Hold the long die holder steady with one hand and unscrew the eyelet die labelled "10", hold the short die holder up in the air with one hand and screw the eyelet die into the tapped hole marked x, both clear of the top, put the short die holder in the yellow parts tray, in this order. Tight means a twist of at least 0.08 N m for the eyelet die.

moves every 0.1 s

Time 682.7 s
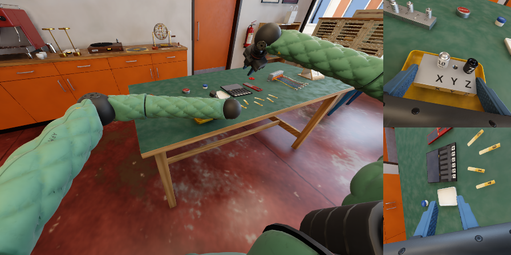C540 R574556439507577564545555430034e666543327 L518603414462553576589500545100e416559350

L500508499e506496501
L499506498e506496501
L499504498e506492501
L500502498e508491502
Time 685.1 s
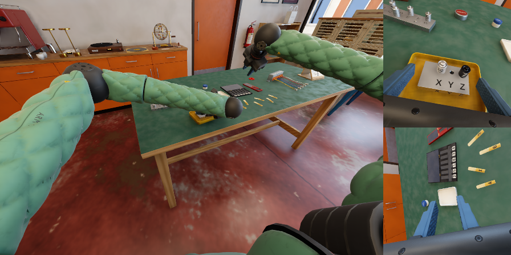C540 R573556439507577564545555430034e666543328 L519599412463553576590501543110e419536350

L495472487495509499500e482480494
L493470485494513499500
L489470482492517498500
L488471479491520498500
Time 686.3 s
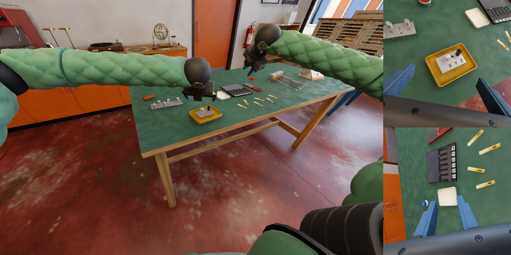C540 R574556439507577564545555430034e666543328 L509572394512574566598500482110e379523335

L500498498499500500500
L499499499
hold
hold
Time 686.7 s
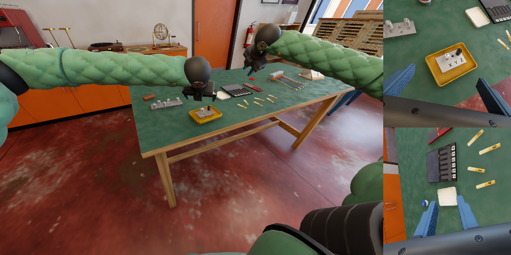C540 R574556439507577564545555430034e666543328 L509572394512575566598500482110e379523335

R499498499
R499498499
hold
hold
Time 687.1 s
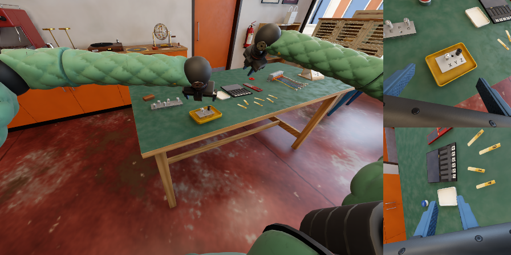C540 R574556439507577564545555430034e666543328 L509572394512574566598500482110e379523335

hold
hold
hold
hold
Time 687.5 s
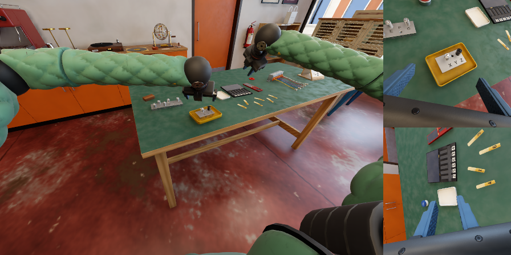C540 R574556439507577564545555430034e666543328 L509572394512574566598500482110e379523335

done
